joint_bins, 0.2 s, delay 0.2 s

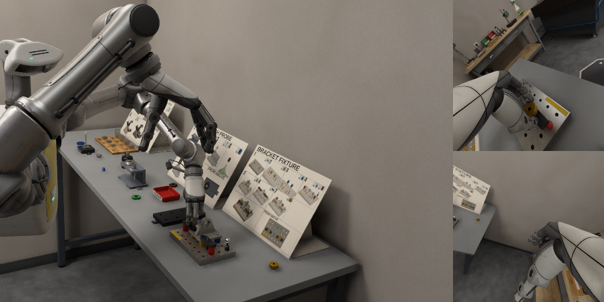R joints 15 110 34 103 -72 96 -153, 399 -396 541, 0 0 -100, 100 0 0, 104, tips 9 -10 133, 25 112 135, 7 113 135, -11 113 131. L joints 82 70 -98 114 120 -35 -52, 549 206 79, 0 0 -100, 1 100 0, 31, tips 15 -27 134, 26 -74 135, 6 -75 135, -11 -43 71. Torso joints 768. Base. Camera 275 -1263 815, 24 92 -31, 97 -23 7

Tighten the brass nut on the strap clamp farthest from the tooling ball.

128 128 128 128 128 128 128 255 128 128 128 128 128 128 128 128 128 128 128 128 128 127 129 126 129 123 125 49 128 127 128 128 130 128 128 128 128 128 128 128 128 128 128 128
